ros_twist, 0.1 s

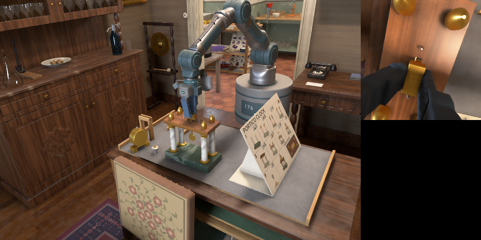R 686 -85 254, 0 0 -100, -100 3 0, 21. Base. Camera 1615 543 796, -71 -54 -45, -58 82 -6

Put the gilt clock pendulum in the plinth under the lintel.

twist: {linear: {x: 0.003, y: 0.003, z: -0.014}, angular: {x: 0.00, y: 0.00, z: 0.00}}
gripper: {position: 0.000}
cmd_vel: {linear: {x: 0.000, y: 0.000}, angular: {z: 0.00}}
